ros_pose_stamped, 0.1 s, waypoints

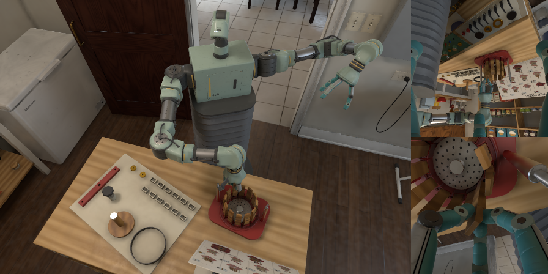R 510 -37 178, 2 7 -100, -99 -17 -3, 5, tips 0 -15 147, 4 6 143, -7 6 144. L 257 467 362, 22 -54 -82, 65 71 -29, 142, tips 0 82 147, 71 -41 147, -71 -41 147. Base. Camera 1009 -220 1279, -58 7 -81, 18 98 -4
right_pose: {position: {x: 0.5098, y: -0.0372, z: 0.1775}, orientation: {x: -0.763, y: 0.645, z: 0.015, w: 0.032}}
right_gripper: {position: 0.0052}
right_thumb: {thumb_x: 0.0000, thumb_y: -0.0155, thumb_z: 0.1471}
right_index: {index_x: 0.0045, index_y: 0.0056, index_z: 0.1430}
right_middle: {middle_x: -0.0073, middle_y: 0.0055, middle_z: 0.1435}
left_pose: {position: {x: 0.2570, y: 0.4673, z: 0.3625}, orientation: {x: 0.308, y: 0.902, z: -0.229, w: 0.199}}
left_gripper: {position: 0.1421}
left_thumb: {thumb_x: 0.0000, thumb_y: 0.0820, thumb_z: 0.1466}
left_index: {index_x: 0.0711, index_y: -0.0410, index_z: 0.1465}
left_middle: {middle_x: -0.0711, middle_y: -0.0410, middle_z: 0.1465}
base: {forward: 0.0000, left: 0.0000, turn_left: 0.000}

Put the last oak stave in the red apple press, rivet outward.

right_pose: {position: {x: 0.5038, y: -0.0375, z: 0.1647}, orientation: {x: -0.763, y: 0.645, z: 0.015, w: 0.032}}
right_gripper: {position: 0.0005}
right_thumb: {thumb_x: 0.0000, thumb_y: -0.0033, thumb_z: 0.1417}
right_index: {index_x: -0.0008, index_y: -0.0005, index_z: 0.1394}
right_middle: {middle_x: -0.0009, middle_y: 0.0004, middle_z: 0.1398}
left_pose: {position: {x: 0.2571, y: 0.4674, z: 0.3624}, orientation: {x: 0.314, y: 0.900, z: -0.227, w: 0.200}}
